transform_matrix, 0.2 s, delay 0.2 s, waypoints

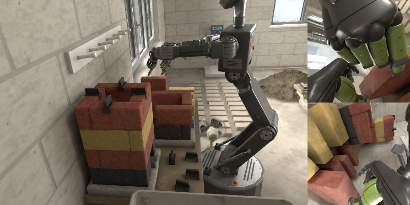R 552 -15 241, 57 20 -79, -31 95 2, 42, tips 15 8 124, 15 85 126, 6 44 74, -10 40 67, -22 39 60. L 646 16 240, 43 14 -89, -30 95 0, 41, tips 15 -8 125, 15 -85 126, 6 -44 74, -10 -40 67, -22 -39 60. Base. Camera -199 1495 813, 44 -78 -44, -89 -46 -7
right matrix: -0.760 -0.306 0.573 0.552 -0.233 0.952 0.200 -0.015 -0.606 0.018 -0.795 0.241; gripper: 0.042; thumb: 0.015 0.008 0.124; index: 0.015 0.085 0.126; middle: 0.006 0.044 0.074; ring: -0.010 0.040 0.067; little: -0.022 0.039 0.060
left matrix: -0.849 -0.305 0.433 0.646 -0.270 0.953 0.141 0.016 -0.455 0.003 -0.890 0.240; gripper: 0.041; thumb: 0.015 -0.008 0.125; index: 0.015 -0.085 0.126; middle: 0.006 -0.044 0.074; ring: -0.010 -0.040 0.067; little: -0.022 -0.039 0.060
base: 0.000 0.000 0.000

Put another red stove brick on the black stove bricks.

right matrix: -0.758 -0.308 0.575 0.556 -0.234 0.951 0.200 -0.017 -0.608 0.017 -0.794 0.236; gripper: 0.043; index: 0.015 0.085 0.125; middle: 0.007 0.044 0.074; little: -0.021 0.040 0.059
left matrix: -0.847 -0.303 0.438 0.652 -0.270 0.953 0.138 0.016 -0.459 -0.001 -0.889 0.235; index: 0.015 -0.086 0.126; ring: -0.010 -0.040 0.066; little: -0.021 -0.039 0.060
